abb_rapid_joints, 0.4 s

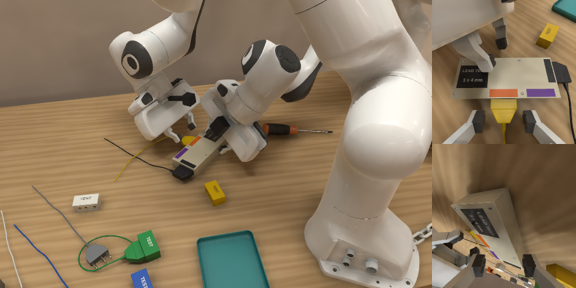R joints 69 45 -10 100 -55 17 43, 410 259 58, 50 21 -84, -84 38 -40, 48. L joints -3 37 14 110 -4 76 9, 508 263 51, -67 6 -74, 10 100 0, 48. Camera 82 852 631, 37 -66 -66, -87 -48 0
T_ROB_R: MoveAbsJ [68.5,45.4,-9.9,99.9,-54.8,16.6,43.0], vmax, fine, tool0;
T_ROB_R: g_MoveTo 48.1;
T_ROB_L: MoveAbsJ [-2.7,37.4,14.1,110.5,-4.1,75.6,8.9], vmax, fine, tool0;
T_ROB_L: g_MoveTo 48.3;

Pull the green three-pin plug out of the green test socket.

T_ROB_R: MoveAbsJ [61.5,48.6,1.9,92.4,-45.0,15.0,33.9], vmax, fine, tool0;
T_ROB_L: MoveAbsJ [-9.4,31.5,10.7,115.9,0.4,75.5,8.1], vmax, fine, tool0;
